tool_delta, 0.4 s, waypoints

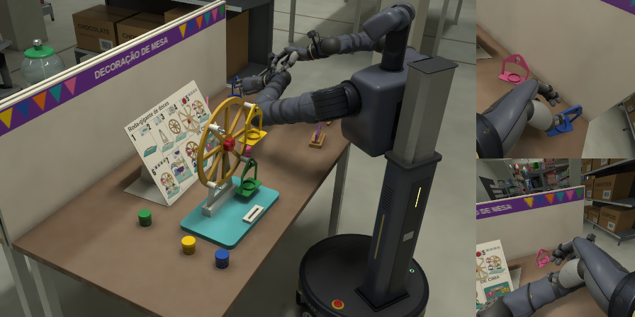R 155 766 1836, -69 67 -27, -49 -16 86, 20, tips 15 29 124, 24 64 126, 6 64 125, -10 40 66, -21 39 59. L 22 940 2082, -36 47 81, 91 0 41, 22, tips 15 -28 124, 23 -65 126, 6 -66 125, -10 -40 66, -21 -39 60. Base. Camera 1049, 0 54 84, 100 0 0

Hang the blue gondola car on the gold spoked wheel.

R500500500500500500501t500500500i500501500m500500500r500500500l500500500 L501501534500499500489t500496500i500508499m500506500r500500500l500500499 B500500500
